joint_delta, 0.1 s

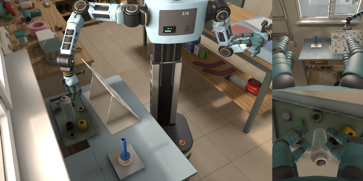R joints 72 112 -105 99 -88 58 129, 236 -595 154, 0 0 -100, 81 59 0, 36, tips 19 -26 131, 19 26 131, -19 26 131, -19 -26 131. L joints -11 20 50 130 -60 96 -137, 331 271 450, 40 -92 -7, -92 -40 -2, 112, tips 19 66 131, 19 -66 131, -19 -66 131, -19 66 131. Torso joints 812. Base. Camera 1267 -291 1015, -76 4 -65, 8 100 -3

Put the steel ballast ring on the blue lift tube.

R486454416470504404630500i500500500m500500499r500500500 L501501499500500499501500 B500500500
